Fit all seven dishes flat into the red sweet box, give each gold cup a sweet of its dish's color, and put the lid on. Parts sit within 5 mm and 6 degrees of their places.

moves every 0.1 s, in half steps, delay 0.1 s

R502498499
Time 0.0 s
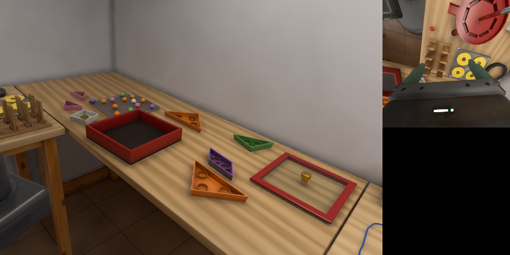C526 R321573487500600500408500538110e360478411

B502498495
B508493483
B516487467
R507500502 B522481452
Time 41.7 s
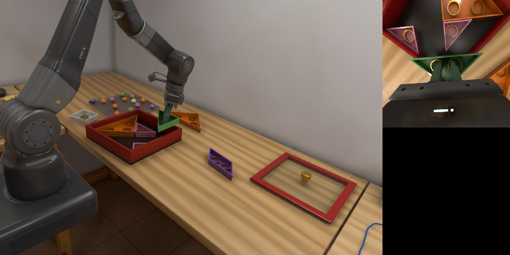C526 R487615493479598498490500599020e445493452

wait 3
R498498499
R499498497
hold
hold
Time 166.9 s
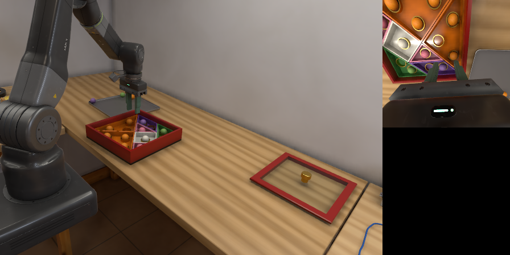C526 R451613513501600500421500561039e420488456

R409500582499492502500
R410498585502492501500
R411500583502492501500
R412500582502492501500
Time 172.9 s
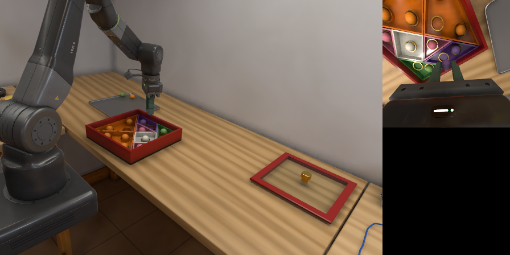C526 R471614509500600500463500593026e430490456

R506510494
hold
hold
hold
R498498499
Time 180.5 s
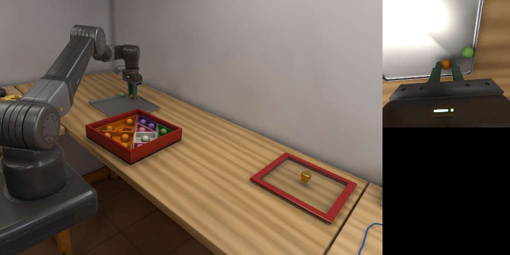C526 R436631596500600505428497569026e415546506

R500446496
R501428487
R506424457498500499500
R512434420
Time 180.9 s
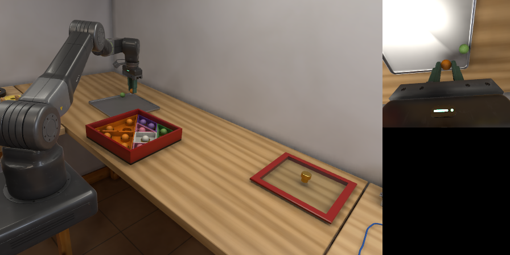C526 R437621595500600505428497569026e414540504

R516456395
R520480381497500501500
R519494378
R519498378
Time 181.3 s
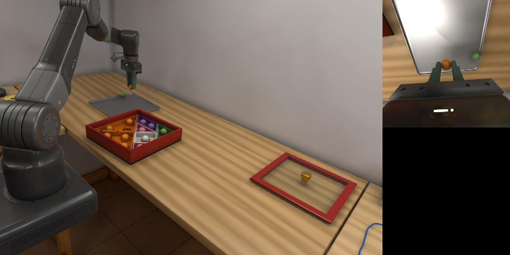C526 R439611574501600504428498569026e416516489

R519498375497500501500
R519498375496500500500
R519498375
R518498377
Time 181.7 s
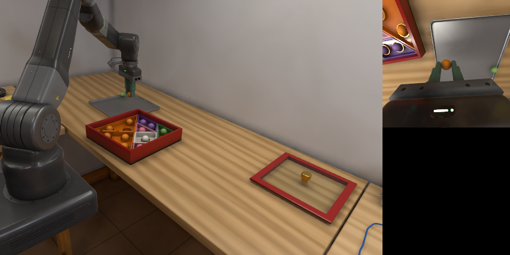C526 R443611547500600503428499569026e417500473

R518498377497500501500
R519498378
R519500382
R516502390496500500500
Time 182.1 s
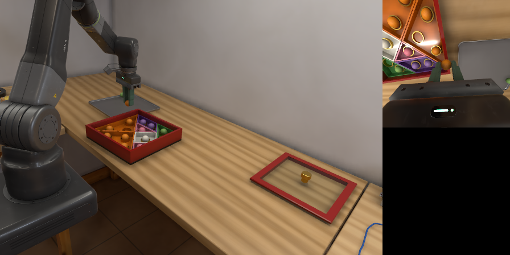C526 R447611520500600502428499569026e418489458

R514508410
R512514432
R507518458
R504516479
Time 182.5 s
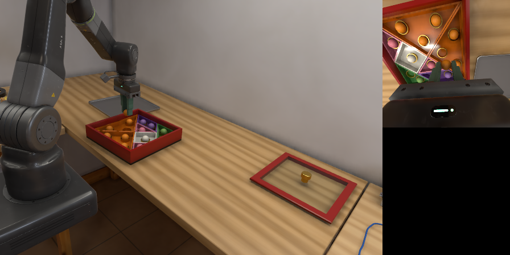C526 R449613500500600500428500569026e419484448

R500510493
hold
hold
hold
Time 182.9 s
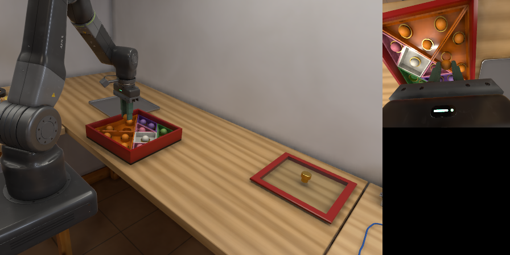C526 R450616497500600500428501569026e420485448

hold
hold
R500500500
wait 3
R499508497
R499520497
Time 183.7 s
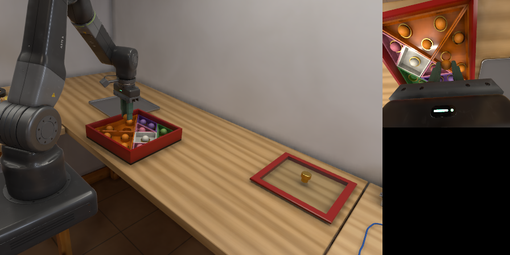C526 R450616498500600500428501569026e420485449

R501532498
R501540498502502501500
R499538497
R499530497
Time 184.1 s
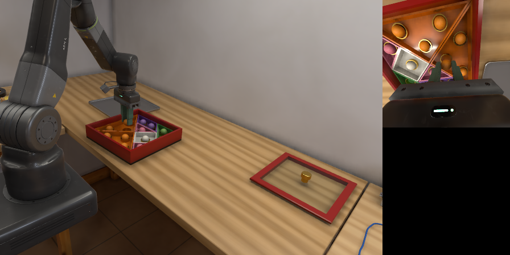C526 R450622498500600500428500569026e421487454

R499524497
R501516498501500498505
R501508498
hold
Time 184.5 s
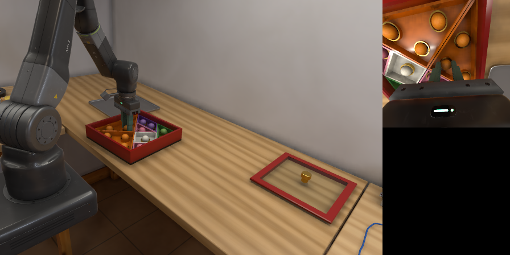C526 R450628498500600500428500570026e422490459

hold
hold
hold
R498486499
R499470502
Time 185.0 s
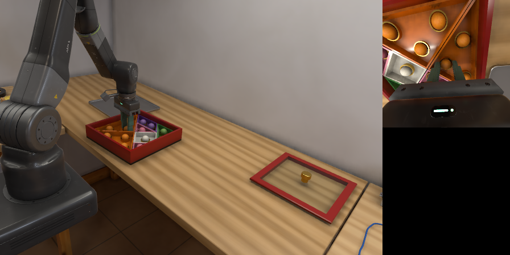C526 R450628498500600500428500570031e422490459

R496448510
R491434525500500500504
R482444564500498500500
R471464600502498501500
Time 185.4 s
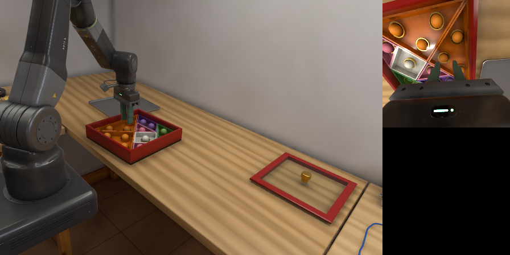C526 R449618501501600501428500570031e420486452

R466486620502498501500
R465496622502496501500
R466500620
R466498620503498499500
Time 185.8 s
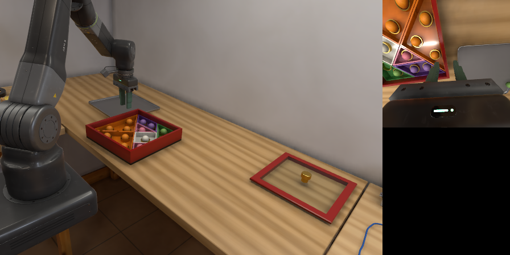C526 R443614525500600501427499568035e417492462

R466498620503496499500
R464498619503496502500
R466500620503498502500
R466500620503496499500
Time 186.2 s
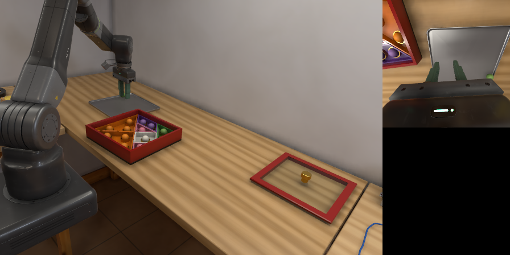C526 R435614553500600502425499566035e413503478

R467498618503496499500
R467498618504498500500
R467506614504498500500
R470516606
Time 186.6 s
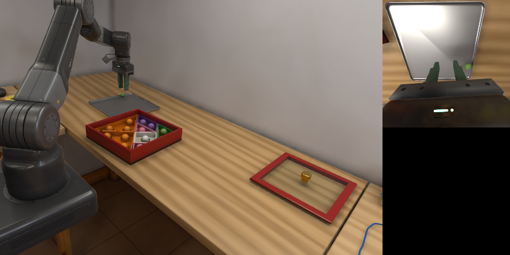C526 R428614580500600503424498565035e410521493

R477530580502498501500
R485540552
R494534525
R497524508
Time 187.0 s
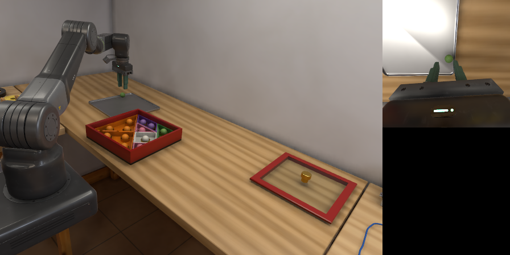C526 R423620598500600503423498564035e408545506

R500510500
hold
hold
hold
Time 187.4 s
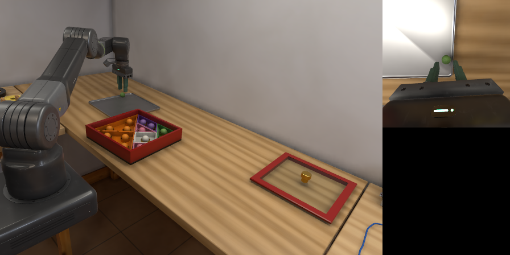C526 R423624600500600504423497564035e407548507

hold
hold
R500496496
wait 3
R499506497503500499500
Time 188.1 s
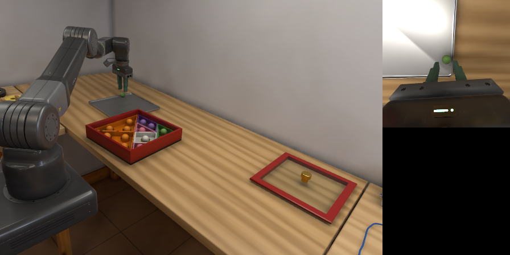C526 R423623600500600504423497564035e407548507

R499514497
R499520497
R500526500
R500524500
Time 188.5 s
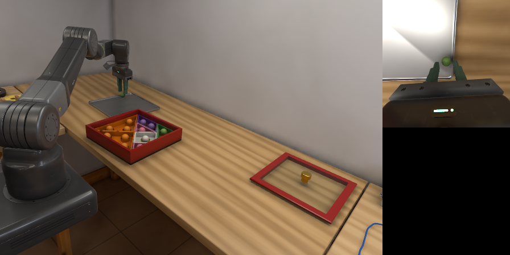C526 R423627600500600505423497564035e407548507

R501516498
hold
hold
R499498497502500501497
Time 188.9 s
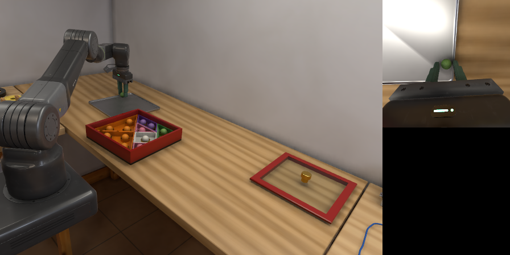C526 R423631600500600505423497564035e407550508

R499498497500500500496
R500498496500500500500
R499498497500500500497
hold
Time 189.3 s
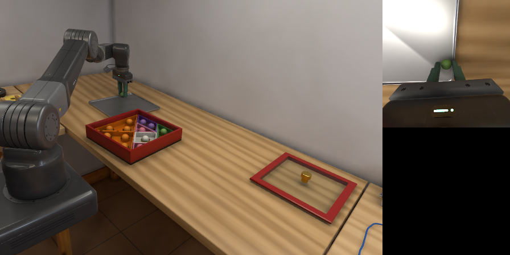C526 R423631600500600505423497564028e407550508

R499498497500500500497
hold
hold
R499498497500500500497
hold
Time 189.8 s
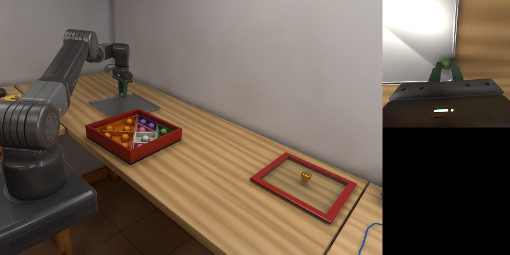C526 R423631600500600505423497564025e407550508

hold
R502484497
R502468497
R501444494
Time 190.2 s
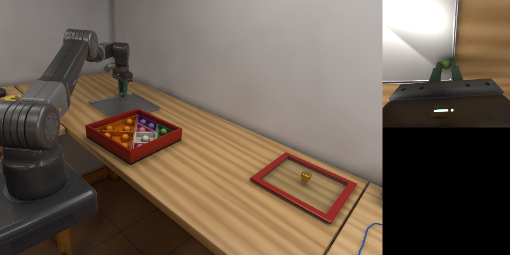C526 R423629600500600505423497564023e407550508

R506428487500502500500
R524424458500508500500
R544434426500516500500
R557456404500526500500
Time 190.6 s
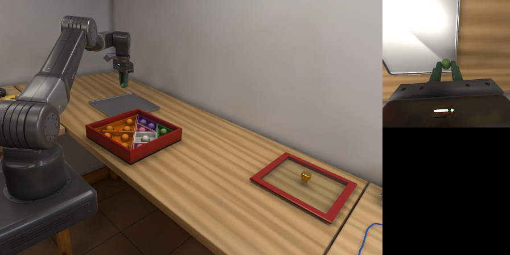C526 R426615594500600505426497567023e408539503

R564484394497534501500
R566498390497540501500
R566498390497544501500
R564496389497544501500
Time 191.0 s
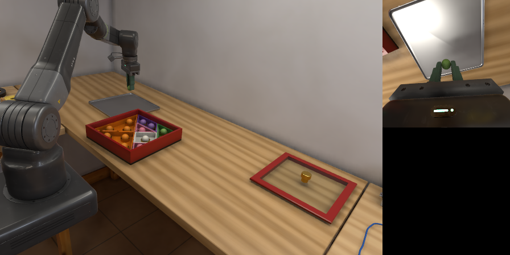C526 R440611571501600504447497584023e415516489

R566498390497544501500
R566498390498544499500
R566498390498542499500
R564496389497542501500
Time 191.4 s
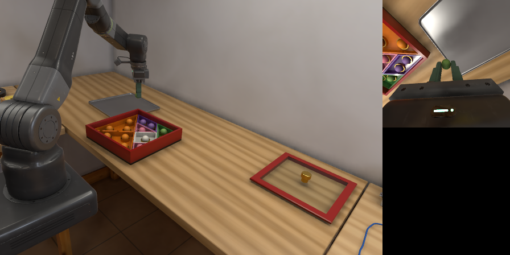C526 R454611547502600503478498597023e421502476

R566498390497544501500
R565498392497544501500
R565498392497542501500
R564498389499542502500
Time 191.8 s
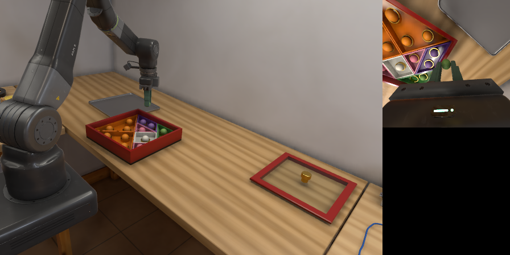C526 R468611523501600501511499599023e428494463

R563498391500538500500
R563500395498530499500
R557502404497522501500
R548508419499512502500
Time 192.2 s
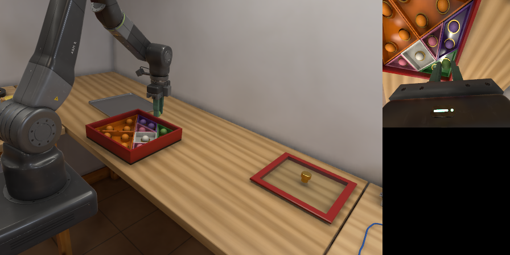C526 R482611499501600500536499593023e434489452

R536514438500504500500
R521518462
R509516482
R501508494
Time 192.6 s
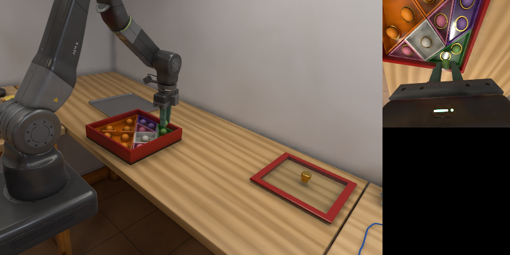C526 R488615488500600500540500592023e439488447

R499502497
hold
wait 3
R497498501
hold
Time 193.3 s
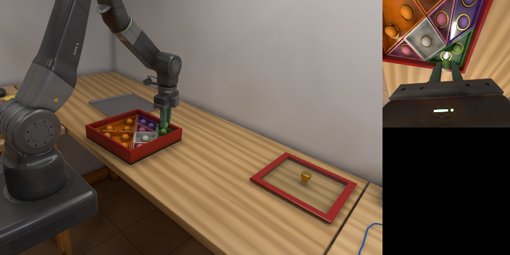C526 R488616487500600500540500592023e439489448

hold
R498500499
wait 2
R499508497
R499518497500502500500
R500530496
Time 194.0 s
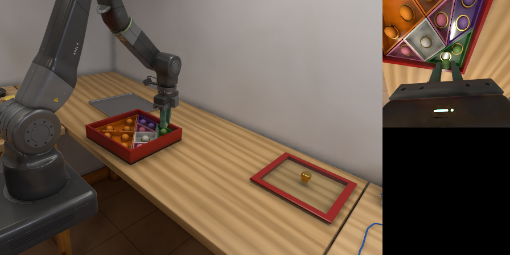C526 R488616487500600500540500592023e440489448

R499540494
R499538497
R499532497
R499524497
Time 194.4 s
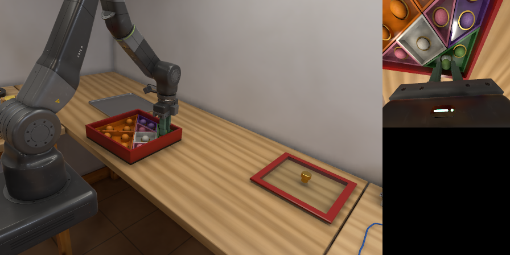C526 R488624487500600500540500591023e443492453

R498516499500500500507
R498506499
hold
hold
